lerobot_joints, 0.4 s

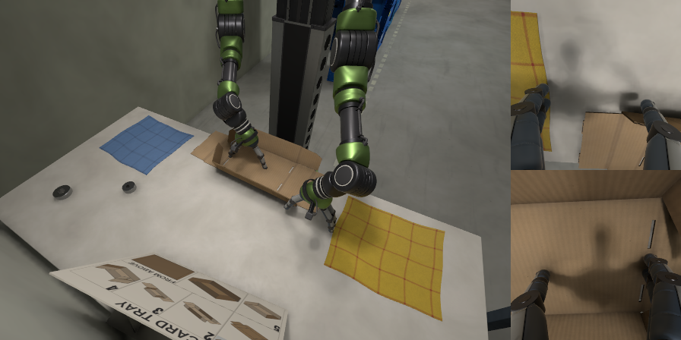R joints -33 10 63 41 -60 100, 434 77 16, 1 0 -100, 9 -100 0, 126, tips 0 -76 145, 12 75 146, -12 75 147. L joints 28 29 40 37 -87 59, 548 394 41, 0 0 -100, 9 -100 0, 126, tips 0 75 145, 12 -74 147, -12 -74 147. Torso joints 792. Base. Camera 947 469 693, -54 -37 -76, -55 83 -2
{"right_j1.pos": -32.6, "right_j2.pos": 10.4, "right_j3.pos": 63.4, "right_j4.pos": 40.8, "right_j5.pos": -59.7, "right_j6.pos": 100.5, "right_grip.pos": 100, "right_thumb_x.pos": 0.0, "right_thumb_y.pos": -76.4, "right_thumb_z.pos": 145.0, "right_index_x.pos": 11.5, "right_index_y.pos": 75.3, "right_index_z.pos": 146.3, "right_middle_x.pos": -11.5, "right_middle_y.pos": 75.0, "right_middle_z.pos": 146.5, "left_j1.pos": 27.9, "left_j2.pos": 28.9, "left_j3.pos": 39.9, "left_j4.pos": 36.6, "left_j5.pos": -87.3, "left_j6.pos": 59.1, "left_grip.pos": 100, "left_thumb_x.pos": 0.0, "left_thumb_y.pos": 75.2, "left_thumb_z.pos": 145.4, "left_index_x.pos": 11.5, "left_index_y.pos": -74.1, "left_index_z.pos": 146.6, "left_middle_x.pos": -11.5, "left_middle_y.pos": -74.0, "left_middle_z.pos": 146.8, "t1.pos": 791.8, "forward.pos": 0.0, "left.pos": 0.0, "turn_left.pos": 0.0}

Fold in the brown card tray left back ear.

{"right_j1.pos": -32.5, "right_j2.pos": 10.8, "right_j3.pos": 61.7, "right_j4.pos": 41.5, "right_j5.pos": -59.2, "right_j6.pos": 99.1, "right_grip.pos": 94, "right_thumb_x.pos": 0.0, "right_thumb_y.pos": -70.4, "right_thumb_z.pos": 147.1, "right_index_x.pos": 11.5, "right_index_y.pos": 67.1, "right_index_z.pos": 149.2, "right_middle_x.pos": -11.5, "right_middle_y.pos": 68.5, "right_middle_z.pos": 149.0, "left_j1.pos": 27.7, "left_j2.pos": 28.5, "left_j3.pos": 39.8, "left_j4.pos": 36.3, "left_j5.pos": -87.6, "left_j6.pos": 58.0, "left_grip.pos": 100, "left_thumb_x.pos": 0.0, "left_thumb_y.pos": 75.2, "left_thumb_z.pos": 145.4, "left_index_x.pos": 11.5, "left_index_y.pos": -74.2, "left_index_z.pos": 146.8, "left_middle_x.pos": -11.5, "left_middle_y.pos": -73.4, "left_middle_z.pos": 146.8, "t1.pos": 791.2, "forward.pos": 0.0, "left.pos": 0.0, "turn_left.pos": 0.0}
